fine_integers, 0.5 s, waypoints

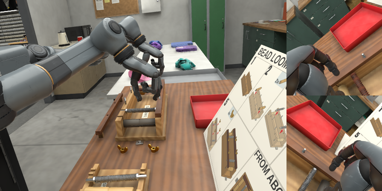R 605 -58 129, -6 -1 -100, 100 -1 -6, 18, tips 16 22 123, 26 71 125, 6 44 75, -13 40 66. L 608 225 129, -6 0 -100, -100 2 6, 18, tips 16 -23 124, 26 -70 125, 6 -44 75, -13 -40 66. Camera 687 -702 370, -14 93 -34, 99 11 -10
60469,-5764,12918,-22051,-21855,861,1840,1649,2219,12327,2567,7056,12454,560,4362,7471,-1311,4024,6648,60782,22478,12922,21653,-22160,-686,1753,1645,-2275,12350,2561,-6999,12483,560,-4357,7476,-1310,-4008,6640

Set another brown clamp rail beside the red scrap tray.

63626,-5851,12810,-22286,-22083,250,1838,1661,2216,12324,2540,7062,12451,560,4363,7481,-1324,4066,6614,63883,22469,12793,21928,-22442,-65,1757,1654,-2269,12349,2543,-7004,12481,560,-4372,7439,-1332,-4024,6570
